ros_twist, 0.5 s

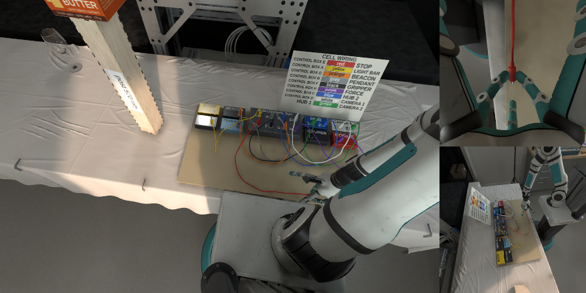R 274 -143 62, -8 16 -98, 61 -77 -17, 130, tips 0 -118 127, 112 -37 129, 8 8 148, -52 72 146, -11 -6 149. Base. Camera 5 196 870, 46 8 -88, 17 -99 0

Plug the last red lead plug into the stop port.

twist: {linear: {x: 0.000, y: 0.000, z: 0.000}, angular: {x: 0.00, y: 0.00, z: 0.00}}
gripper: {position: 0.100}
thumb: {thumb_x: 0.000, thumb_y: 0.000, thumb_z: 0.000}
index: {index_x: 0.000, index_y: 0.000, index_z: 0.000}
middle: {middle_x: 0.000, middle_y: -0.002, middle_z: -0.002}
ring: {ring_x: 0.021, ring_y: -0.028, ring_z: 0.007}
little: {little_x: 0.000, little_y: 0.000, little_z: 0.000}
cmd_vel: {linear: {x: 0.000, y: 0.000}, angular: {z: 0.000}}
